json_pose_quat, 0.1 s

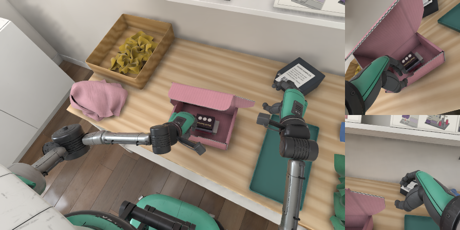R 608 -281 165, 50 45 -74, 86 -31 40, 49, tips 15 15 124, 24 79 125, 7 79 125, -10 40 66, -21 39 59. L 448 -48 84, 1 1 -100, -100 7 -1, 14, tips 16 -35 122, 23 -63 125, 6 -64 124, -10 -40 65, -21 -39 59. Base. Camera 213 -214 776, 36 32 -88, 34 -92 -19
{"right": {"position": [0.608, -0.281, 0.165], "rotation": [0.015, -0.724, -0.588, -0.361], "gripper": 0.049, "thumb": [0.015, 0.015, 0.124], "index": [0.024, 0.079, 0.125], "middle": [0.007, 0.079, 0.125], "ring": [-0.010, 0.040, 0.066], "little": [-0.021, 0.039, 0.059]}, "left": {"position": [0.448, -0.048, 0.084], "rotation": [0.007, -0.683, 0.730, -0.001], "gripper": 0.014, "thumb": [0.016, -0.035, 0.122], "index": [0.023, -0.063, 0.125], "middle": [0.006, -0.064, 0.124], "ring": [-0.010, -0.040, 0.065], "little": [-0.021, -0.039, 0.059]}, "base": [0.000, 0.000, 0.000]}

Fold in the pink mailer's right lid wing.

{"right": {"position": [0.609, -0.280, 0.165], "rotation": [0.014, -0.724, -0.588, -0.360], "gripper": 0.050, "ring": [-0.010, 0.040, 0.065]}, "left": {"position": [0.452, -0.048, 0.067], "rotation": [0.004, -0.683, 0.730, -0.002], "gripper": 0.017, "thumb": [0.015, -0.033, 0.124], "index": [0.024, -0.063, 0.125], "middle": [0.006, -0.063, 0.125], "ring": [-0.010, -0.040, 0.067]}}
